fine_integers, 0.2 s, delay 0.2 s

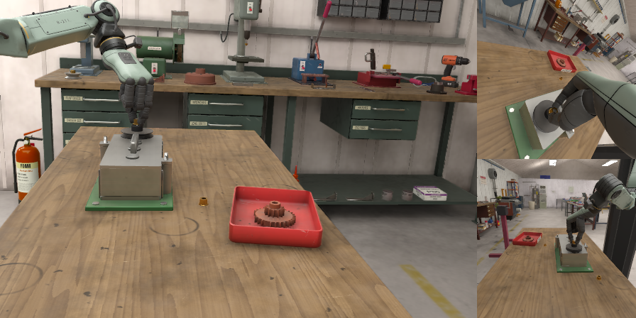R 478 -345 136, 1 -1 -100, -58 -81 0, 3, tips 20 41 149, 21 71 150, 8 54 76, -13 52 67. Base. Camera -639 -775 364, 95 15 -26, 17 -98 6
47773,-34474,13609,29858,-9635,113,272,1965,4071,14858,2129,7073,15029,847,5432,7589,-1340,5152,6731,0,0,0

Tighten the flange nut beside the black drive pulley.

47768,-34479,13705,28799,-12602,-57,0,2041,5202,14536,2303,5841,14660,843,5345,7638,-1335,5069,6779,17,2,0
